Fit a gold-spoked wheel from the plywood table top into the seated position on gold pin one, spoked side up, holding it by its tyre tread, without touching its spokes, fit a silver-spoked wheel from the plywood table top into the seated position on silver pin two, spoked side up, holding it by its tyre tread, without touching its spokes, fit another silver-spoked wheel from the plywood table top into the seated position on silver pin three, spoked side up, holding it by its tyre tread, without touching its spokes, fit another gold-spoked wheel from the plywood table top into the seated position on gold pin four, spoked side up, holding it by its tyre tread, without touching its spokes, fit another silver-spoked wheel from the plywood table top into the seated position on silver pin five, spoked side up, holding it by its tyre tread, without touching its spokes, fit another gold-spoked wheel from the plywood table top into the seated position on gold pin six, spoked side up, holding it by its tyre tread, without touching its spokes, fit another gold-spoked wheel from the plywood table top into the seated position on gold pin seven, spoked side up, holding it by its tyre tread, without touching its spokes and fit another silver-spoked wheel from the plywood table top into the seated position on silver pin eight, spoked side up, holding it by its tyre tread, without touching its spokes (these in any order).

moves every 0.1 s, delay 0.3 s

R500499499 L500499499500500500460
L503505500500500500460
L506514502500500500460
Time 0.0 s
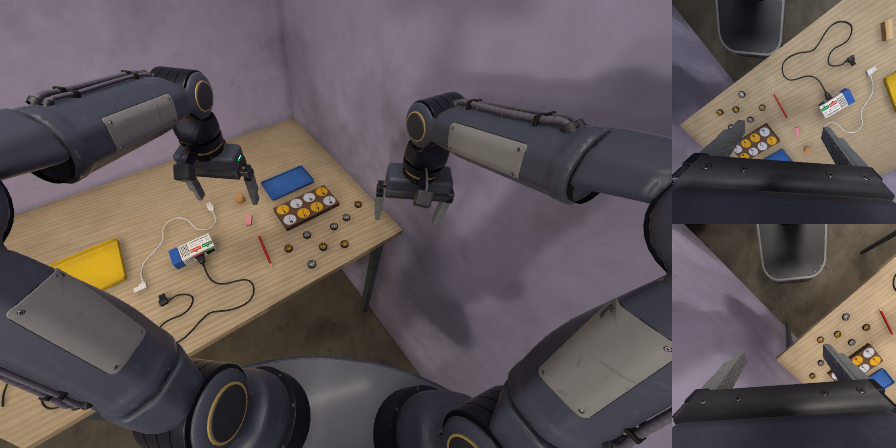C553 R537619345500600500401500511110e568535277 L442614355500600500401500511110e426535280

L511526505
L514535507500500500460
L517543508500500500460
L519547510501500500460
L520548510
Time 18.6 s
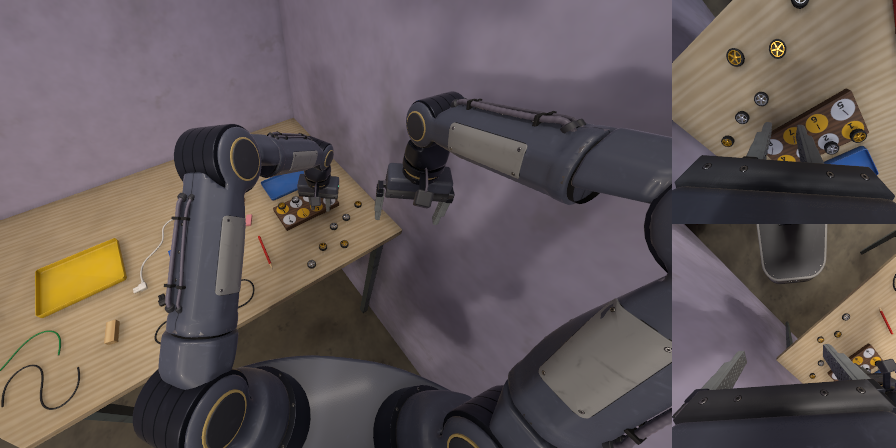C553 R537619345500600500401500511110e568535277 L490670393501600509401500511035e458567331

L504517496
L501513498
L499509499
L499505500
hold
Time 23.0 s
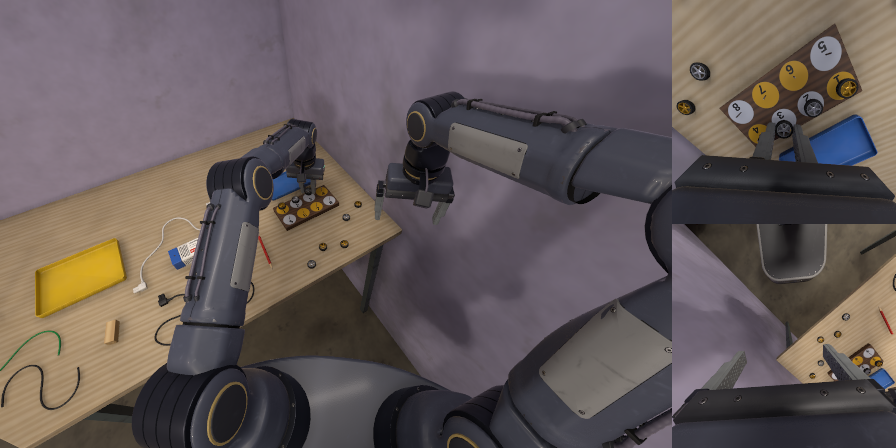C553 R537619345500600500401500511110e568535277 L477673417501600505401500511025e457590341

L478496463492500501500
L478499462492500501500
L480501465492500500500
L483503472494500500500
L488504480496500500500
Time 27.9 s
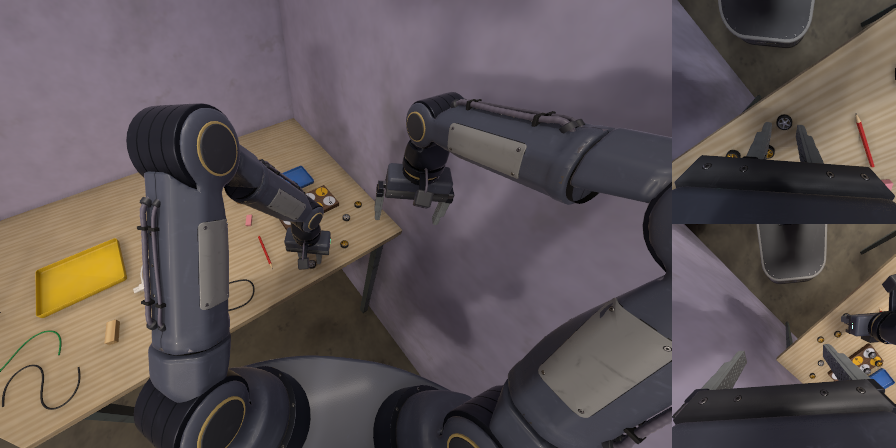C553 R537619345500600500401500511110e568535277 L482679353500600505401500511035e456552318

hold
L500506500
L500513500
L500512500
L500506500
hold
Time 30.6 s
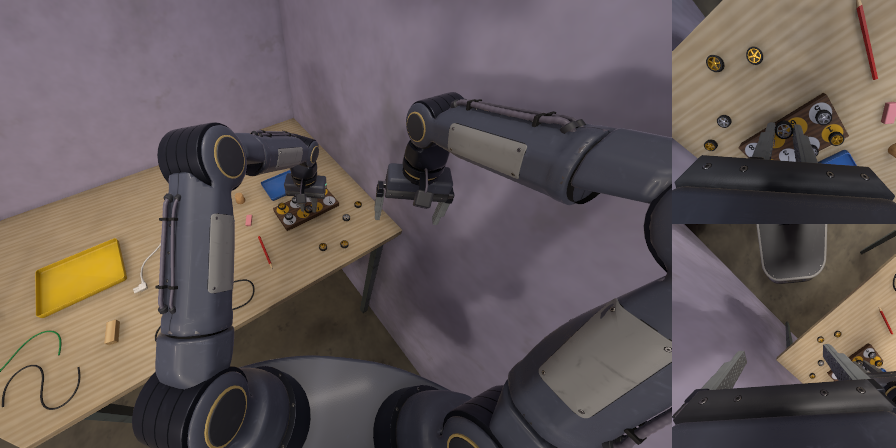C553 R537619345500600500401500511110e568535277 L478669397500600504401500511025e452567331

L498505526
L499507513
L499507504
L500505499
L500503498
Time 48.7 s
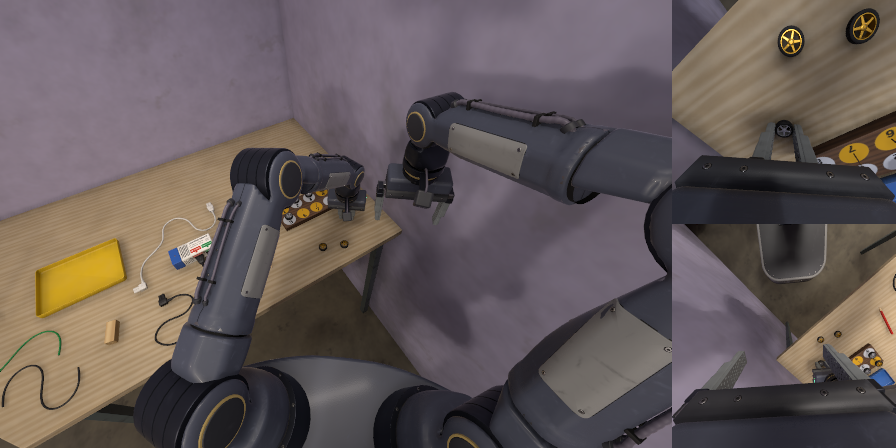C553 R537619345500600500401500511110e567535277 L508684398502599515401500511025e472580335

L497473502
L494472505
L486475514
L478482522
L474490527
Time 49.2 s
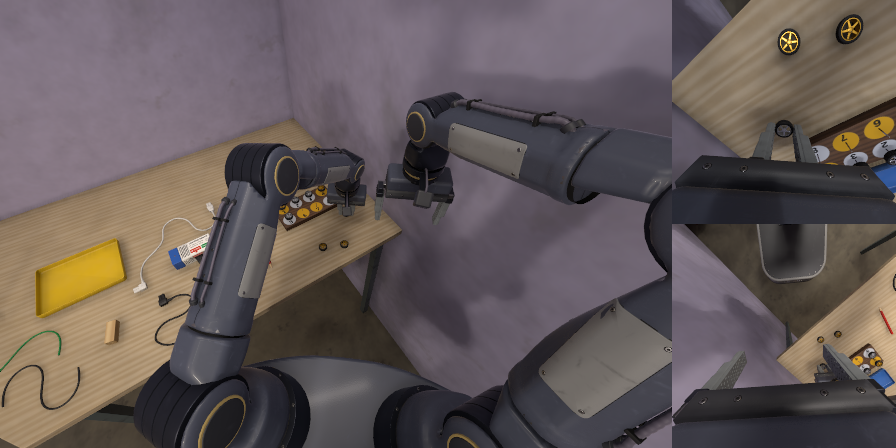C553 R536619345500600500401500511110e567535277 L508677398502599516401500511025e471576334

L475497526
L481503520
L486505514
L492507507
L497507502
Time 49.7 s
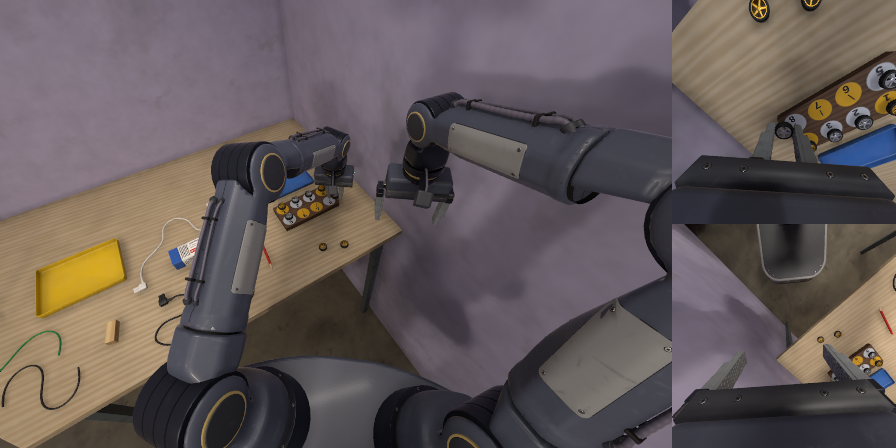C553 R537619345500600500401500511110e568535277 L498669409502599515401500511025e465579336

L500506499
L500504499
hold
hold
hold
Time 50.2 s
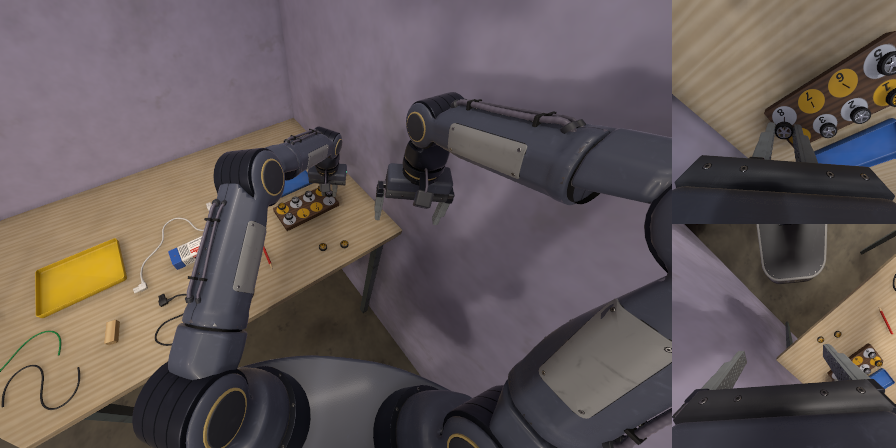C553 R537619345500600500401500511110e568535277 L494673413502599515401500511025e464583338

L500500499
L500503498
L500505498
L499505498
L499503499
L499503499
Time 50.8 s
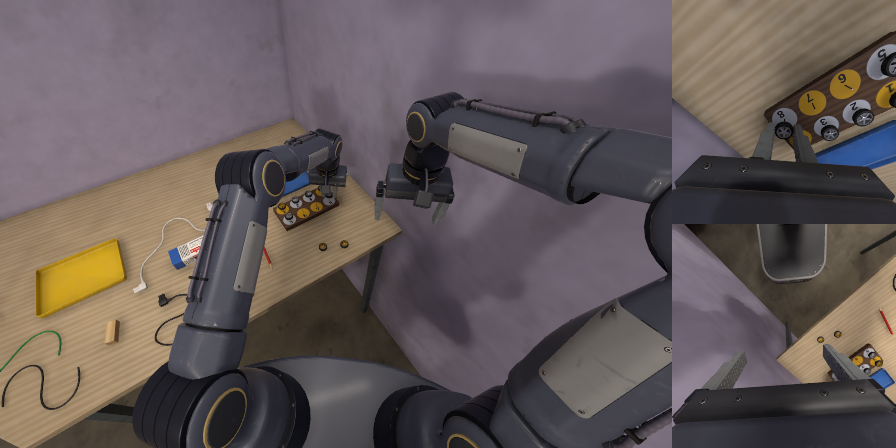C553 R537619345500600500401500511110e567535277 L494674413502599515401500511025e464584338

L500503499
L500503499
L500502499
L500502499
hold
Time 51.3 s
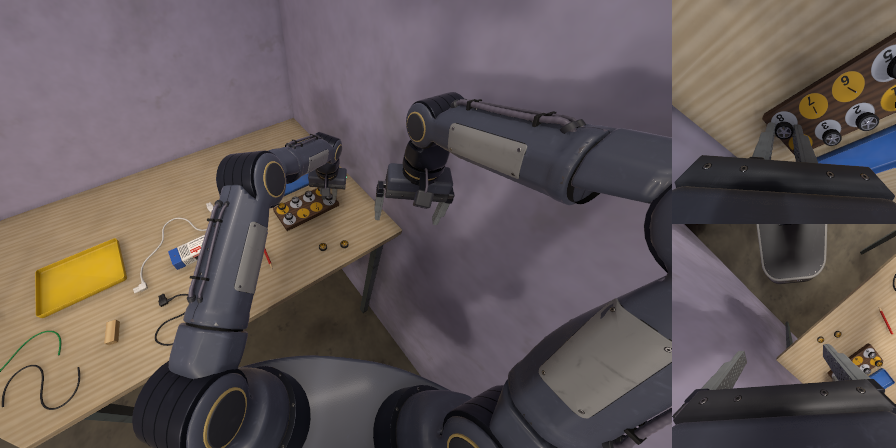C553 R537619345500600500401500511110e568535277 L494677413502599515401500511025e464585339

hold
L500499499
hold
hold
hold
L500499499500500500510
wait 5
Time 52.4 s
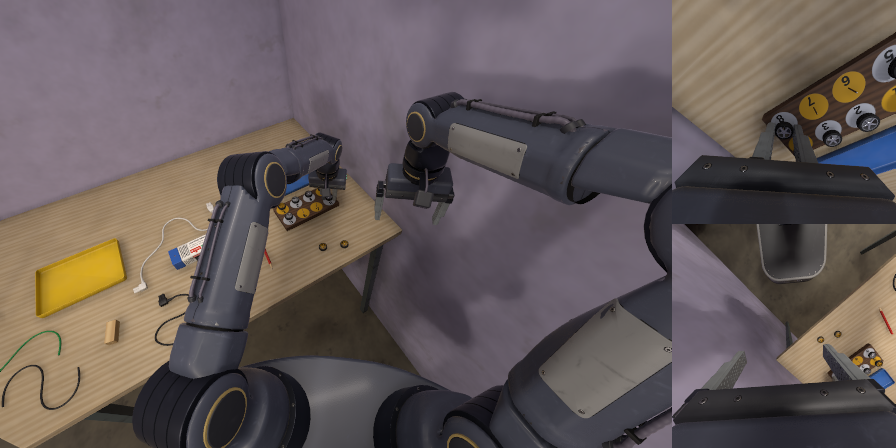C553 R537619345500600500401500511110e568535277 L494677413502599515401500511025e464585339

L499498499
L499493499
L500486497
L504481486499500500500
L508481472497500500500
L512488458496500500500
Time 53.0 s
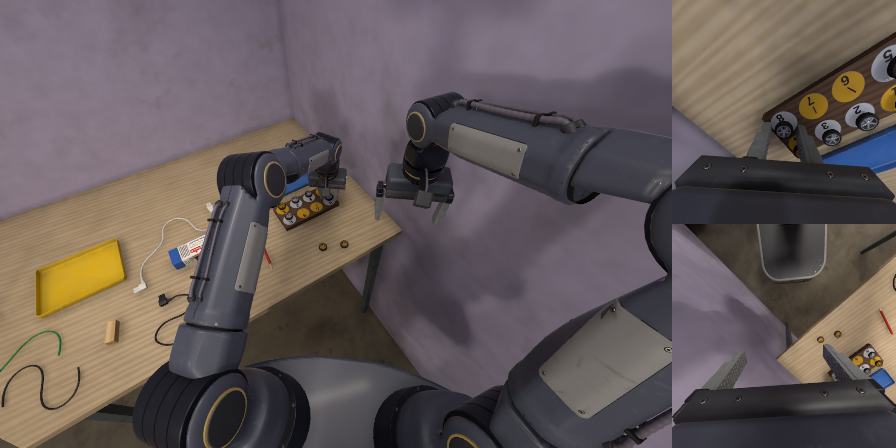C553 R537619345500600500401500511110e567535277 L494676413502599515401500511035e464585339

L514495450495500501500
L516498445494500501500
L516499444494500501500
L515502446494500501500
L513506451494500501500
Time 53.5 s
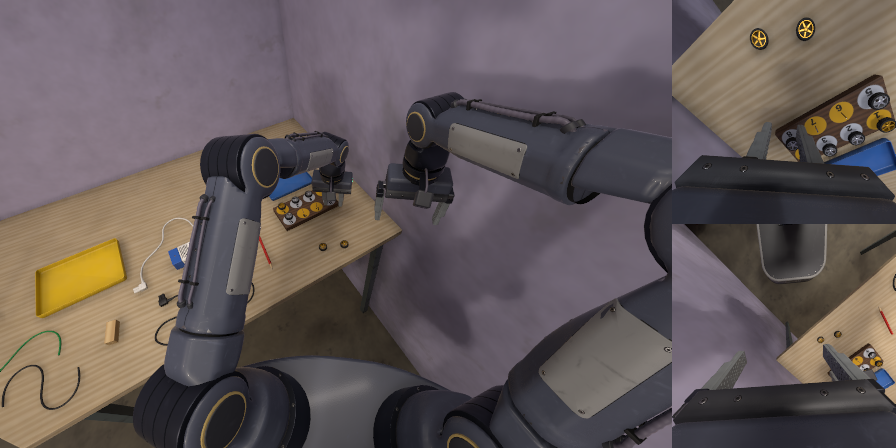C553 R537619345500600500401500511110e568535277 L498670400502599511401500511035e464571332

L509512466496500500500
L505516480497500500500
L502517492
L501515496
L500511499
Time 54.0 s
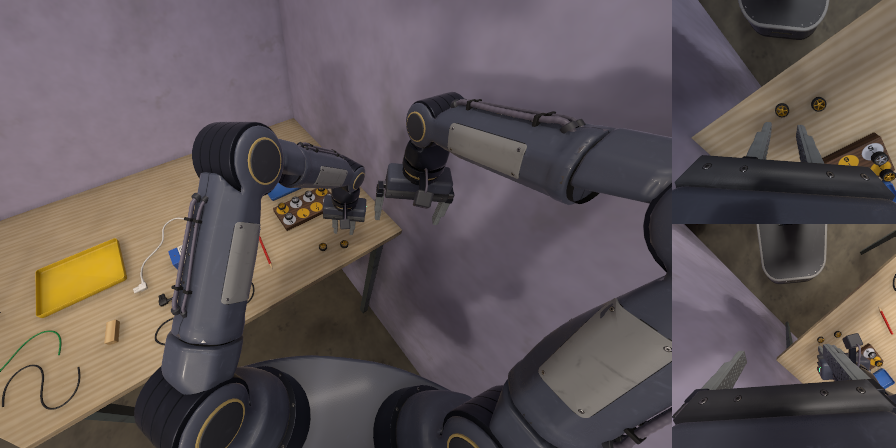C553 R536619345500600500401500511110e567535277 L505671374500600502401500511035e467563326

L499506499
L499503500
hold
L500499499
hold
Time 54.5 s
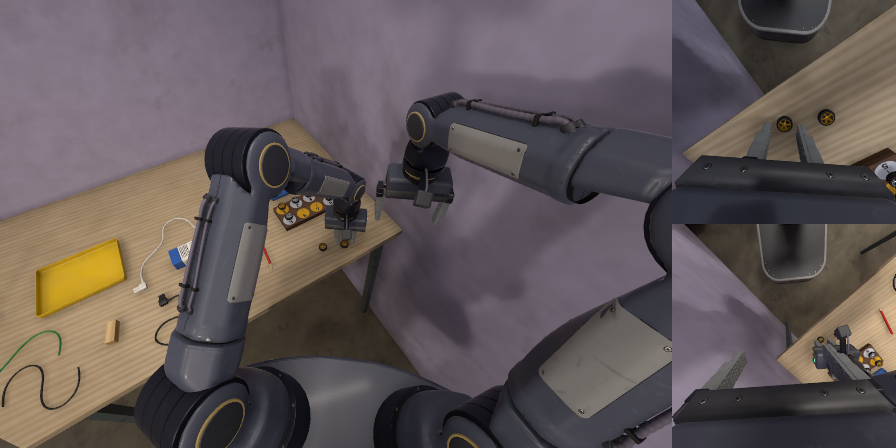C553 R537619345500600500401500511110e567535277 L506679371500600500401500511035e469566328

L500500499
L500506500
L499512500
L499511500
L499507499
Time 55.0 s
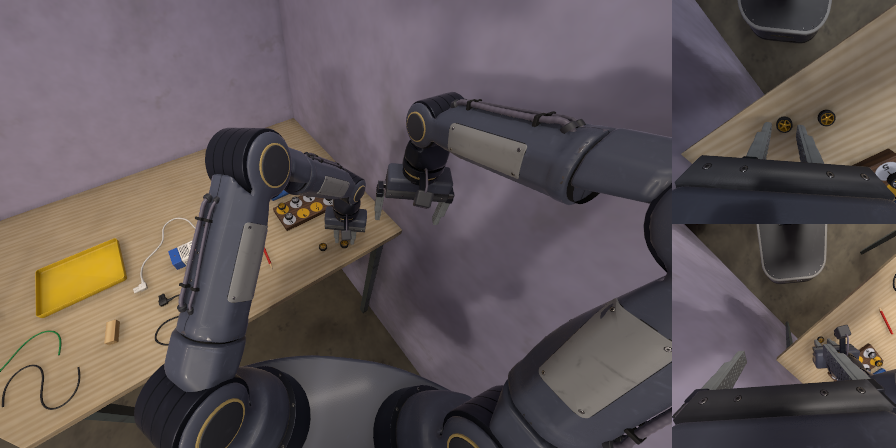C553 R537619345500600500401500511110e567535277 L506679371500600500401500511035e469566328

L500502499
hold
hold
L500499500500500500488
hold
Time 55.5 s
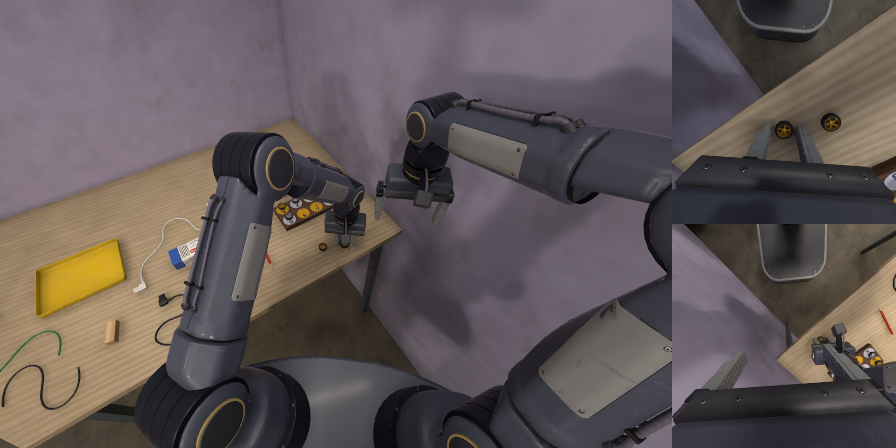C553 R537619345500600500401500511110e567535277 L506684371500600500401500511035e470569330

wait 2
L500499499500500500496
hold
L500494499
L499485499
L498474502
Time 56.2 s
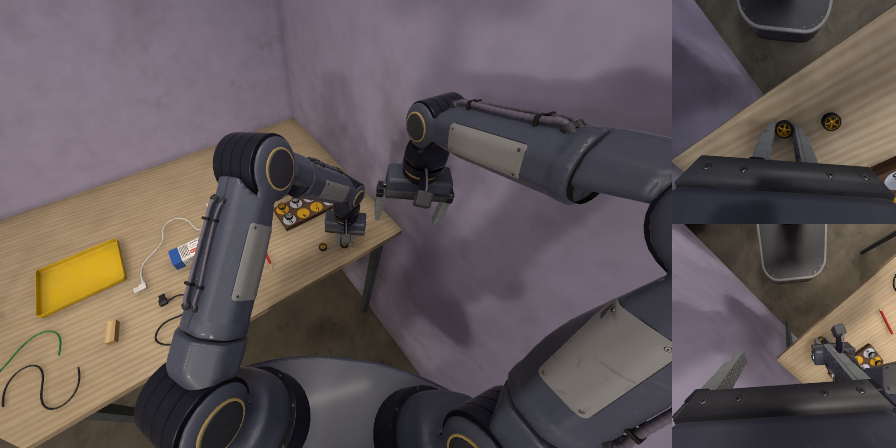C553 R537619345500600500401500511110e567535277 L506684371500600500401500511025e470569330

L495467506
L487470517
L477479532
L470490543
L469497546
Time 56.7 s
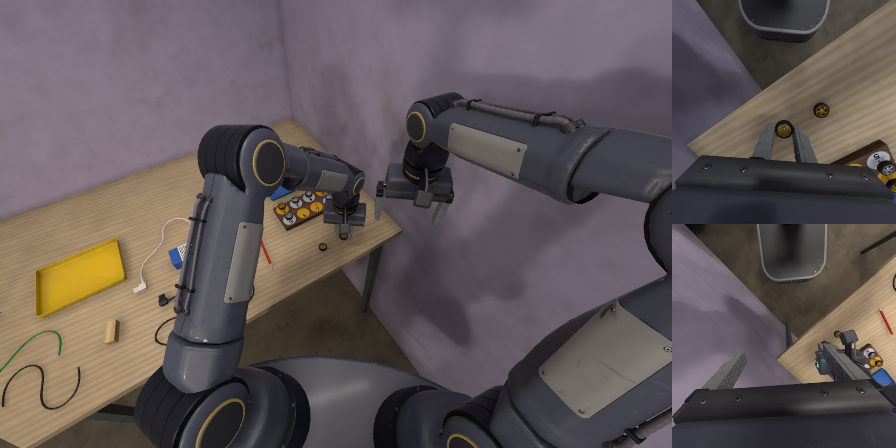C553 R537619345500600500401500511110e567535277 L505673373500600500401500511025e468564327

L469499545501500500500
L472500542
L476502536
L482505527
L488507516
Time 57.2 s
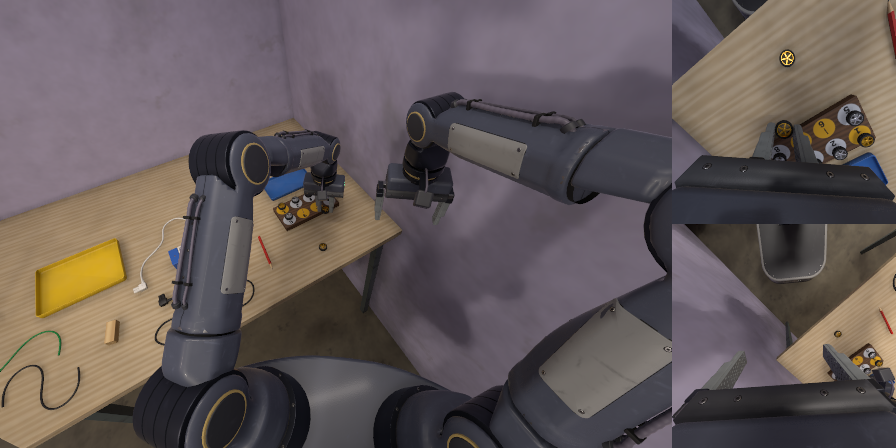C553 R537619345500600500401500511110e568535277 L490669396500600500401500511025e460571333

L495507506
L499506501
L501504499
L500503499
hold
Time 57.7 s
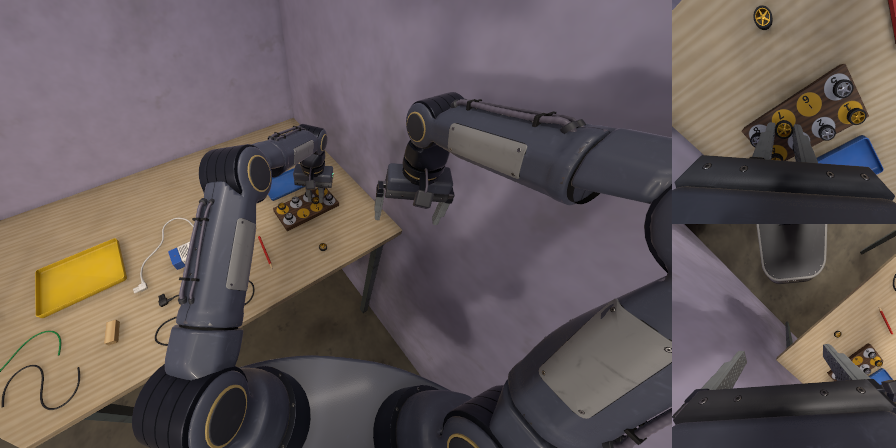C553 R537619345500600500401500511110e568535277 L483672406500600500401500511025e458582338

hold
hold
L500496499
L500494499499499500500
L501494499497493499500
L501495498494486498500
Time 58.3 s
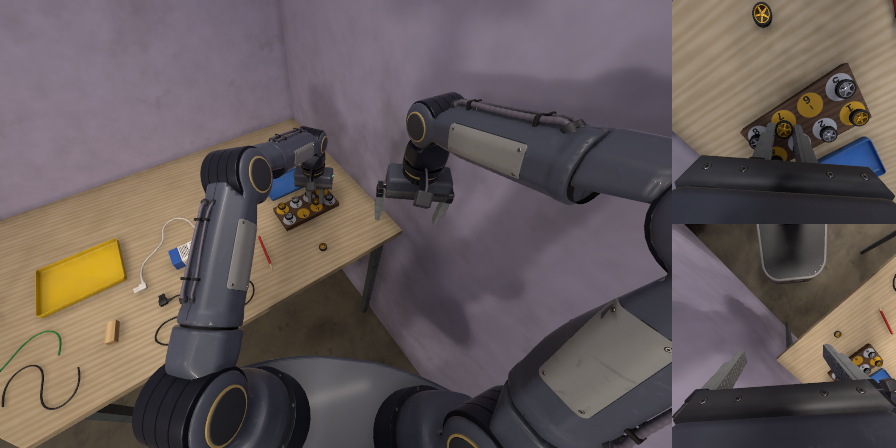C553 R537619345500600500401500511110e568535277 L483674406500600500401500511025e458583338

L499496499493482498500
L499497499492481498500
L499501499492482499500
L499503499492481499500
L500504499493482498500
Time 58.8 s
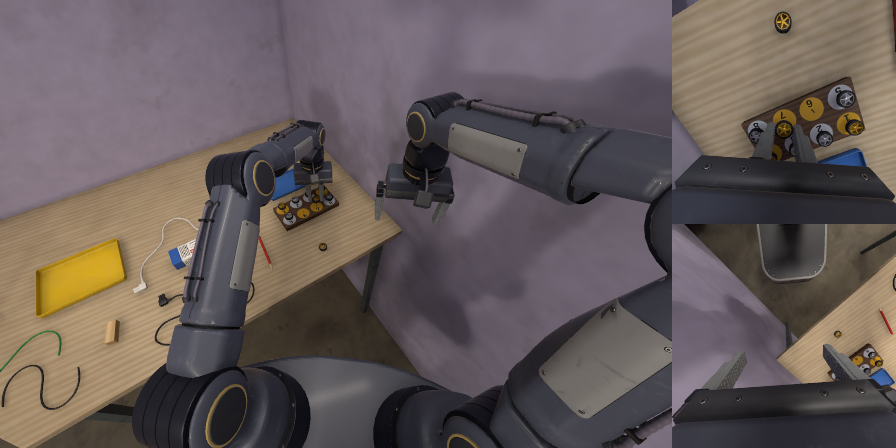C553 R537619345500600500401500511110e568535277 L483671406503600492400502491025e459586340

L500503499494484498500
L500503498496490499500
L500504498
hold
hold
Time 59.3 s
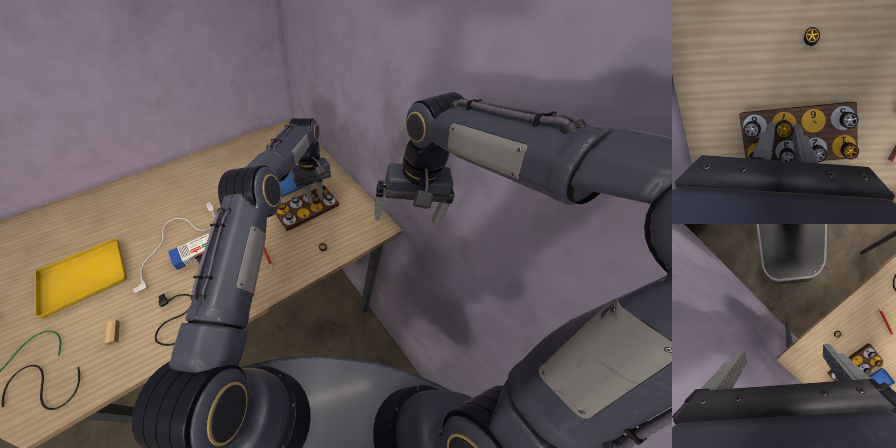C553 R537619345500600500401500511110e568535277 L483673406510598481408502460025e460597342

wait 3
L500500499
L500501499
L500503498
L500503498
L500503499
